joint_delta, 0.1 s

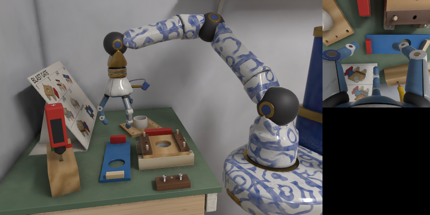R joints -100 -47 -108 89 -45 77 -47, 458 -285 947, 0 0 -100, 72 69 1, 84, tips 0 -52 147, 43 25 147, -42 24 147. Torso joints 462. Base. Camera 639 493 1248, -37 -87 -31, -92 40 -1

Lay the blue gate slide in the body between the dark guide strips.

R493461509468465521368490t500505500i489493499m512494499
